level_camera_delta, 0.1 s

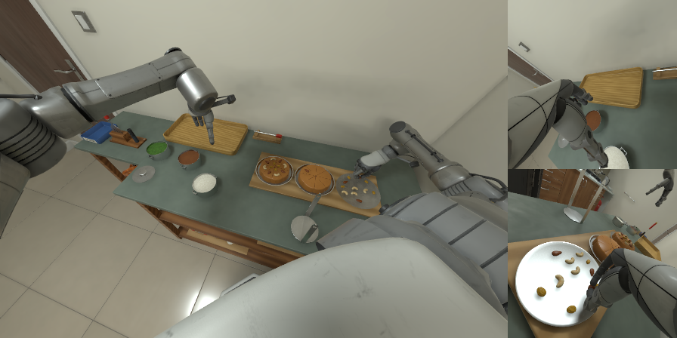R 506 658 476, -2 100 -1, -99 -2 -13, 0, tips 18 40 122, 19 63 123, 7 47 69, -11 45 61. L -174 414 519, 0 100 0, 46 0 -89, 104, tips 9 10 133, 25 -112 135, 7 -113 135, -11 -113 131. Base. Camera 1503, 0 78 63, 100 0 0

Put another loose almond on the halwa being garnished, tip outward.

R491482502501510500501t500505498i501495498m500501498r500501499 L500500500500500500500 B500500500
